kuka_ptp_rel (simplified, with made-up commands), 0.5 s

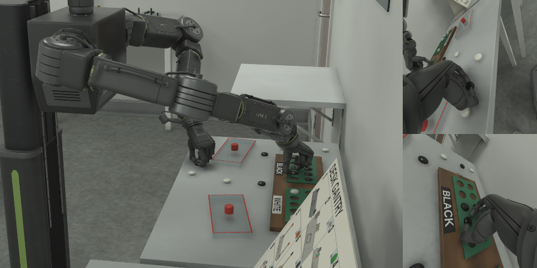R joints 79 4 -107 57 86 -32 6, 608 81 798, 0 0 -100, 64 77 0, 12, tips 15 21 91, 15 55 92, 6 38 53, -8 34 48, -18 35 43. L joints 76 62 -123 135 15 -38 58, 332 135 776, 0 0 -100, -66 75 0, 9, tips 14 -24 89, 15 -53 90, 6 -37 61, -8 -34 54, -18 -33 49. Torso joints 690. Base. Camera 588 -1481 1456, -14 93 -33, 99 16 1

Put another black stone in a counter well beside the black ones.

R: PTP_REL {A1 5.36, A2 11.26, A3 -1.51, A4 19.57, A5 2.31, A6 0.05, A7 -5.31}
R: GRIP(16.6)
R: SET_thumb({thumb_x -1.0, thumb_y -0.4, thumb_z -0.1})
R: SET_index({index_x -1.0, index_y 3.4, index_z 0.0})
R: SET_middle({middle_x 0.0, middle_y -0.8, middle_z 7.7})
R: SET_ring({ring_x 0.1, ring_y 0.4, ring_z 5.0})
R: SET_little({little_x -0.6, little_y -0.1, little_z 4.0})
L: PTP_REL {A1 5.82, A2 1.54, A3 -0.11, A4 3.75, A5 6.96, A6 -2.52, A7 -2.40}
L: GRIP(0.0)
L: SET_thumb({thumb_x -0.2, thumb_y -0.3, thumb_z 0.9})
L: SET_index({index_x -0.7, index_y 0.1, index_z 1.3})
L: SET_middle({middle_x 0.0, middle_y -0.1, middle_z -4.1})
L: SET_ring({ring_x 0.0, ring_y 0.0, ring_z -1.2})
L: SET_little({little_x -0.5, little_y -0.1, little_z -2.8})
SET_torso({t1 -0.9})
